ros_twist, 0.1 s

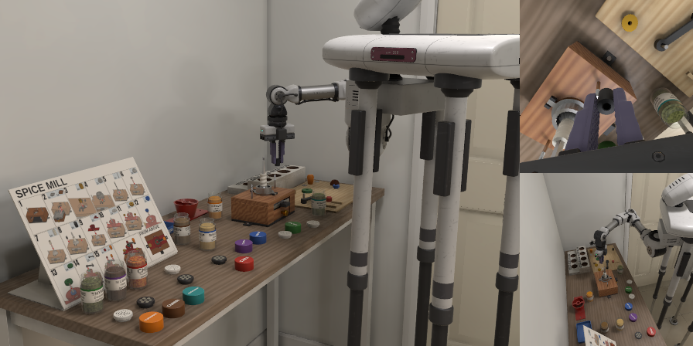R 623 19 179, 0 -1 -100, -28 -96 1, 17. Base. Camera -942 1361 620, 76 -61 -23, -63 -78 0

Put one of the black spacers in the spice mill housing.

twist: {linear: {x: -0.011, y: 0.032, z: -0.070}, angular: {x: 0.00, y: 0.00, z: 0.00}}
gripper: {position: 0.000}
cmd_vel: {linear: {x: 0.000, y: 0.000}, angular: {z: 0.00}}
